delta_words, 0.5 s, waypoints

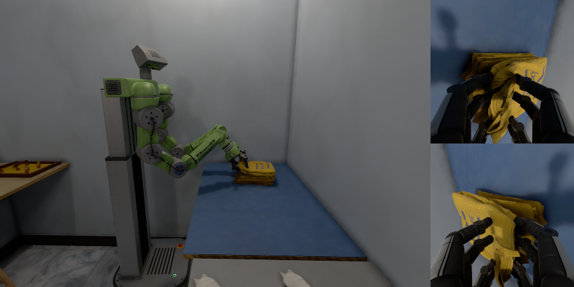R 167 464 1262, 60 80 8, -80 60 3, 32, tips 18 -24 146, 18 24 147, -18 24 147, -18 -24 146. L 172 465 1373, 59 80 -13, 80 -60 -4, 32, tips 19 24 146, 18 -24 147, -18 -25 147, -18 25 147. Base. Camera 563, 0 24 97, 100 1 0

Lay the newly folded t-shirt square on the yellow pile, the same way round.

R left 15 down 6 away 1 tipaway 1 tipleft 4 open 1t500499500i500500500m500501500r500500500 L left 15 down 6 away 1 tipleft 4 close 1t500500500i500500500m500500500r500500500 B500500500
